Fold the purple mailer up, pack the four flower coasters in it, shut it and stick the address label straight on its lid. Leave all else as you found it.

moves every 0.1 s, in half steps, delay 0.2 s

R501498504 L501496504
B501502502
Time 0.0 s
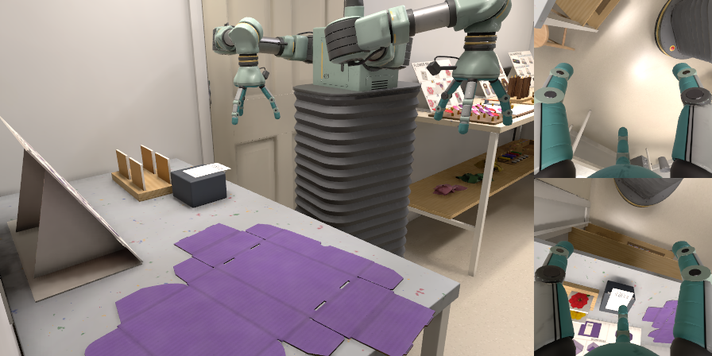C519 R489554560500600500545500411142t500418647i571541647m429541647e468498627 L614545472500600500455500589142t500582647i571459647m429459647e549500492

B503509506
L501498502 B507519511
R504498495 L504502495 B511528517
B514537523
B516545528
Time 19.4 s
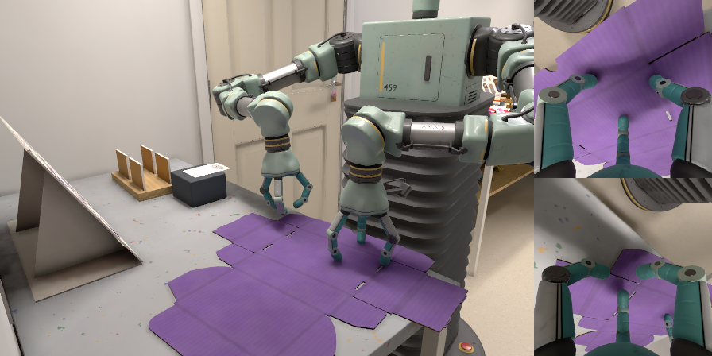C519 R512597473510599490573486434040t500472632i524514633m476514632e477537543 L546599427499600500574501432084t500550647i544476646m457476647e615538409

Lm500498500
hold
R500502500
R501516498 L502514501i499498501
R501532496e511530497 L502516501
R505536494e513534496
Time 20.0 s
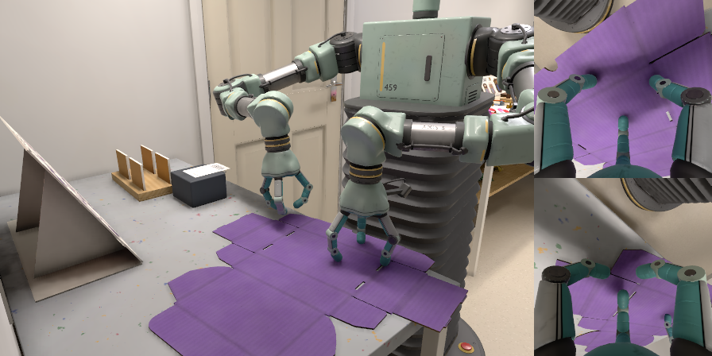C519 R511597473510599490573486433040t500472632i524514633m476514632e478538543 L546599427499600500574501432084t500550647i544476646m457476646e614538409

R508528493 Lm499498501
R513514488 Lm499497501
R516504485
R515500487 Li498497501
R510496493t500500501
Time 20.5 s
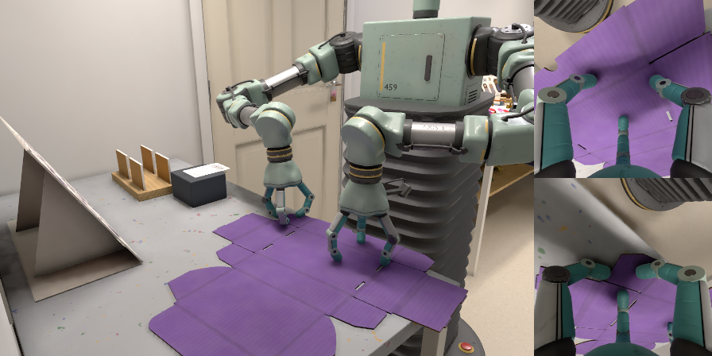C519 R513603471510599490573486434040t500472631i524514633m476514632e480543541 L546599427499600500574501432084t500550647i544476646m457476646e614538409

Rt500502501
Li498497502m499496501
R505500496t500504500
Rt500505500
Rt500506500 Li497496502
R505500496 Lm498495501
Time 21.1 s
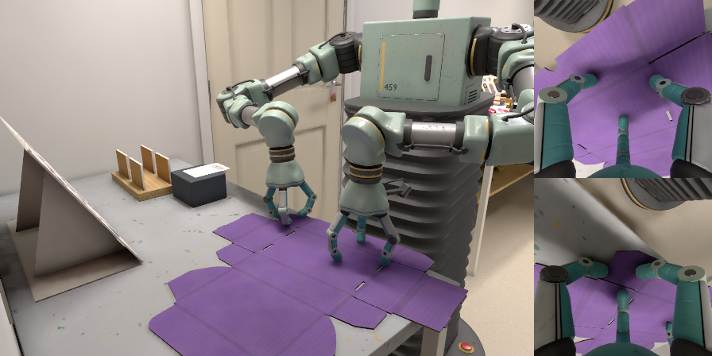C519 R514602471510599491573487433042t500469633i524514633m476514632e480542540 L546599427499600501574501432084t500550647i544476647m457476647e614538409

R505492496t500507499 Li497496501
R505484496 L501516504
R507474496t500507498
R510464493t500508497 Li497495501
R516456489
R520454484t500509496 Lm498494501
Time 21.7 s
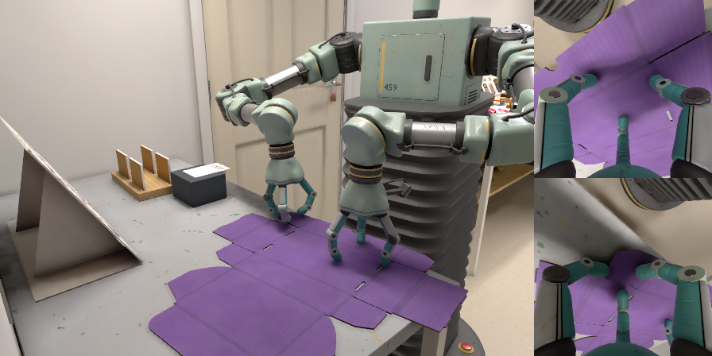C519 R514599471510599491573486433041t500470635i524514633m476514632e479540540 L546599427499600501574501432084t500550647i544476647m457476647e615538409

R527454477 Li496495501
R533458471t500509495 Li496494501m498494500
R540464467t500509496
R543474462 Lm498494500
R545484461
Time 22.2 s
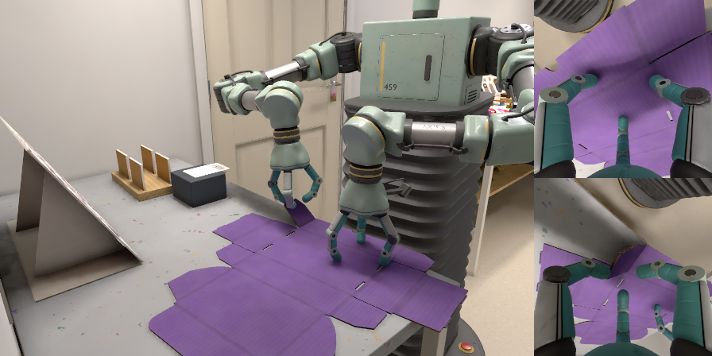C519 R518589467510599490573486433037t500476629i524514633m476514632e479533534 L546599427499600501573501432084t500550647i543476647m456474647e615538409

R545490461t500499502 Li497493500m498496500
R543498464t500497504 Lt500501500m498497500
R542506465t500495504
R538516468t500494504e527520458 Lm498498501
R535528471t500493504e529530464 Li497494501m499499501
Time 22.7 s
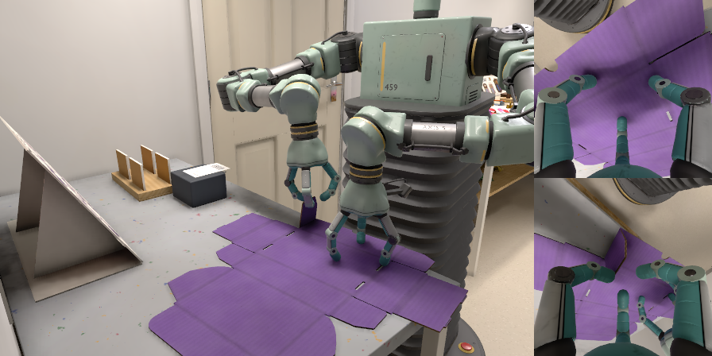C519 R528587458510599490573486434035t500479630i524514633m476514632e483531522 L546599427499600500573501432084t500549646i543475646m456473646e614538409

R530540474t500492505e529542472 Lt500502500
R523546479
R515550487t500497501 Li497495501m499499501
R510550493 Lm499500501
R505540496t500499500 Li497495502
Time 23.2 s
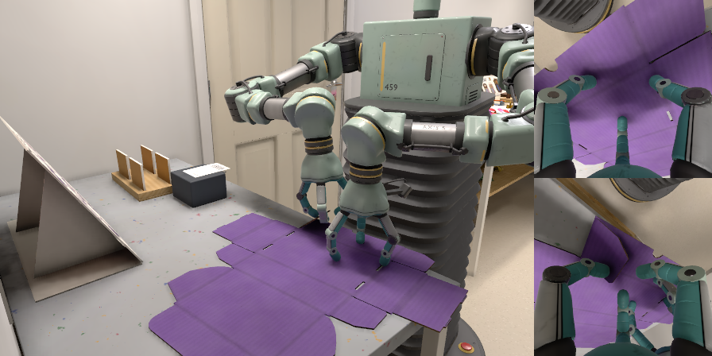C519 R533594453510599491573486434041t500471634i524514633m476514632e488537517 L546599427499600500573501432085t500550646i543475646m456473646e614538409

R502520499
R494482508t500501500
R486446515
R479410519t500501500 Lt500499500m499500500
R472396519 L502514501i498495501
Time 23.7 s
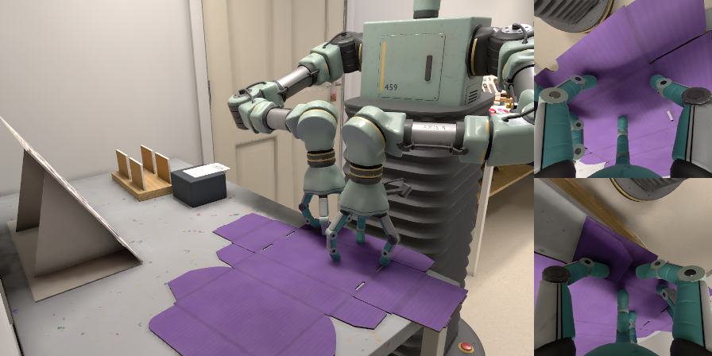C519 R534599453510599491573486433041t500471634i524514633m476514632e490542517 L546599427499600501573501432085t500551646i543475647m456474647e614538409

R452422506t500501499 L502498501
R424458491 L499482498m499501501
R402488481 L487474483
R397498479e493506517 L469474467i500501500m501501500
R404506479e498516513 L458478456i502504499
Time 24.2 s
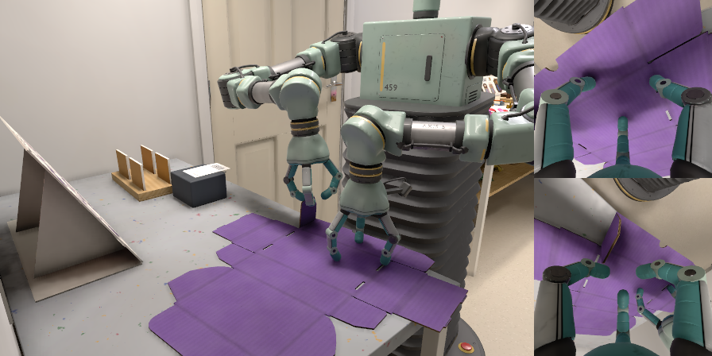C519 R523584454510599490573486433040t500472633i524514633m476514632e484529520 L546598427500600500573500432086t500550646i541471648m455474647e614537408

R410516479 L455484453i502504499
R414522478 L453492449
R416524477 L453504449
R416524477 L453512449i500501500
R418524477 L456516453
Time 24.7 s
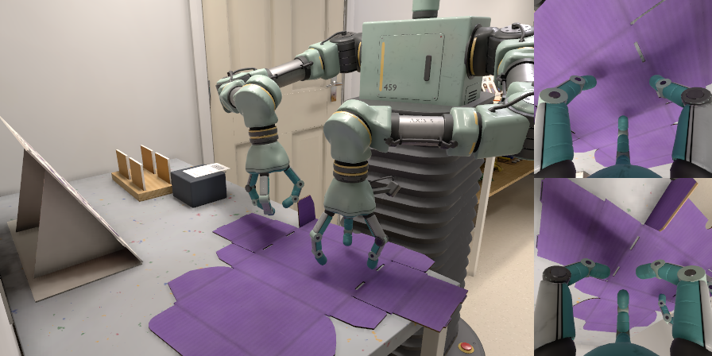C519 R500587448511599491573486434040t500472633i524514633m476514632e483532523 L535595416500600500574500432084t500550646i543474647m456475647e606534411

R426528476 L469524467
R438530473 L487530485
R446532472 L499526498
R452530473
R467522481
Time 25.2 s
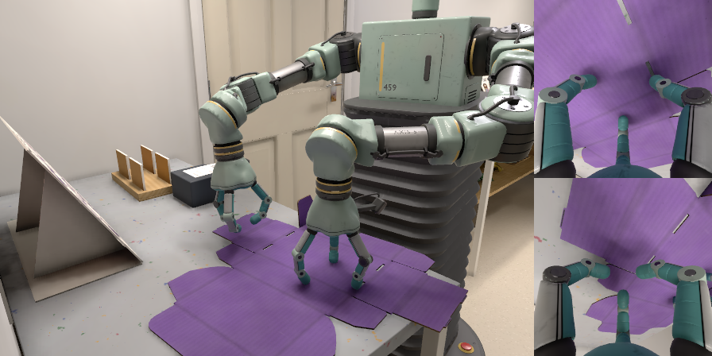C519 R485593443511599491573485434040t500472633i524514633m476514632e485534520 L529599409500600500573500432084t500550646i544476646m457476646e600536415

Li499499501
hold
hold
hold
Lm499499500
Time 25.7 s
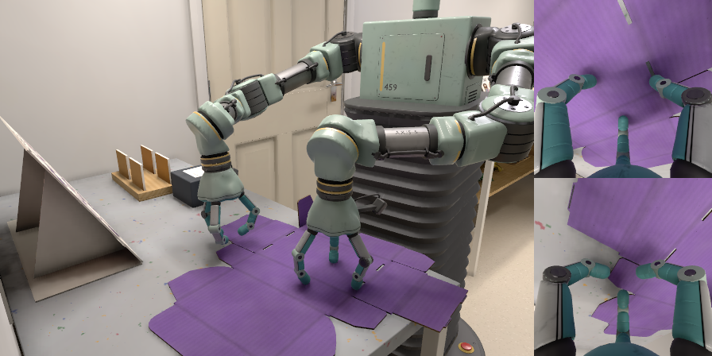C519 R480597440511599490573486434040t500472633i524514633m476514632e489535514 L529599409499600500574501432084t500550646i544476646m457476646e600536415

hold
R501498498 Lm499498501
hold
Lt500500501i498498502
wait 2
R502516499
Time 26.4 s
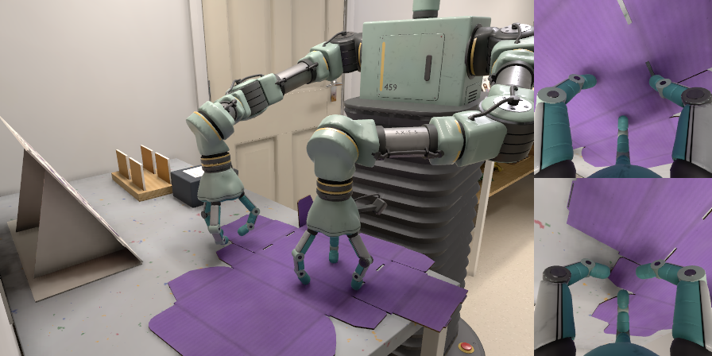C519 R480597439510599490573486434040t500472633i524514633m476514632e489535514 L529599409499600500574501432084t500550647i544475647m457475647e600536415

R505532496 Li497498501
R508538493 Lt500501500
R512528492
R516514489
R517504487
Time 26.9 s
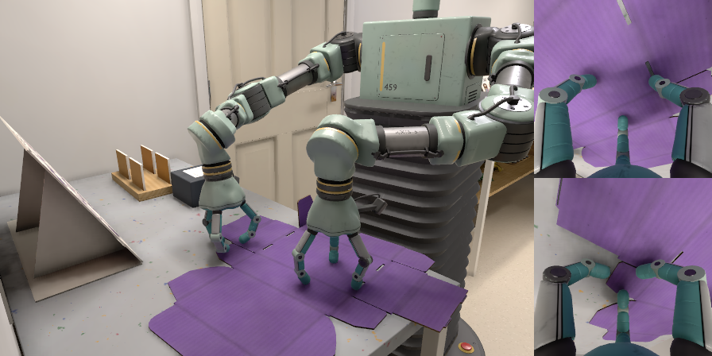C519 R481602438510599490573486433040t500472633i524514633m476514632e491538512 L529599409499600500573501432084t500550647i544475647m457475647e600536415

R516500489 L504516501
R510496493 Li497498501
R509490495 Lm498498501
R507482496 Lt500501499m498498500
R509470495t500504499
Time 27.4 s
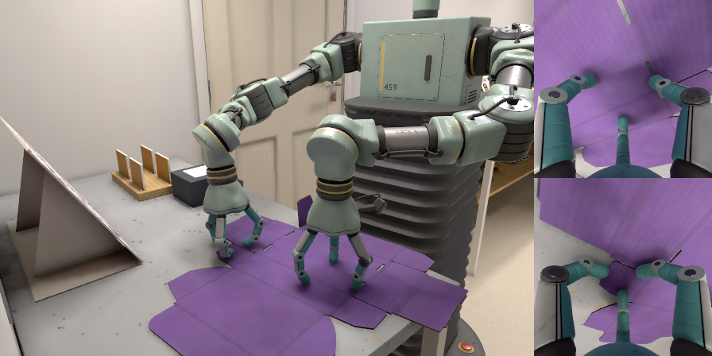C519 R483602437510599490573486433041t500469633i524514633m476514632e493538511 L529599409499600500573501432084t500550647i544475647m457475647e599536415

R510462493
R516456489t500505498 Li496498500
R519454486t500506498
R527454479t500507497 Lt500499501m497497501
R532458474 Li495498501
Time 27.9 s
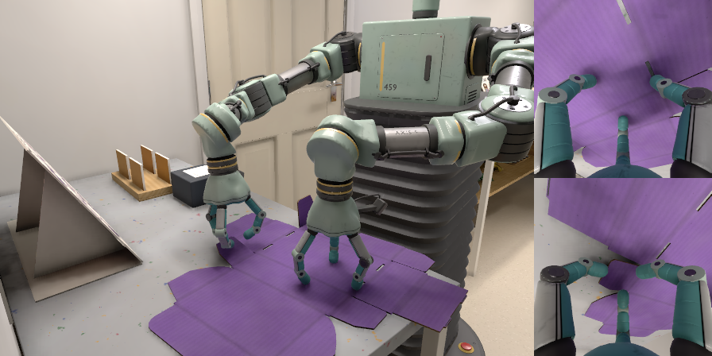C519 R483596436510599490573486433042t500469634i524514633m476514632e492536511 L529599409499600501573501432084t500551646i544475646m457475646e600536415

R540462467t500507497
R545470463
R547480461t500504500
R549490460t500501502
R545500461t500499503
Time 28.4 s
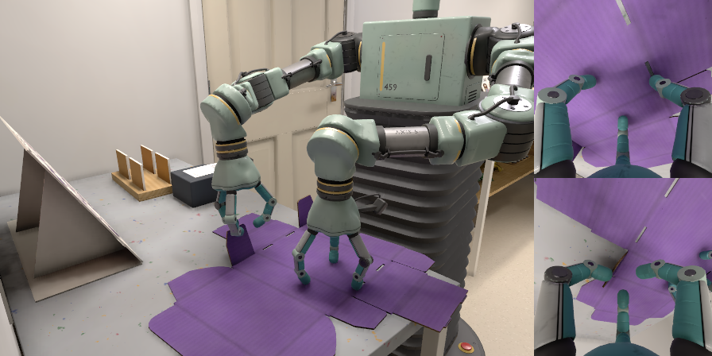C519 R491587429510599490573486434037t500477629i524514633m476514632e494530505 L529599409499600500573501432084t500550647i544474646m457475647e600536415

R543508464t500497503 Li495499501
R540518467t500496503
R537528470t500495503
R530542476t500494503
R523548480t500496502 Lt500501500m497499501
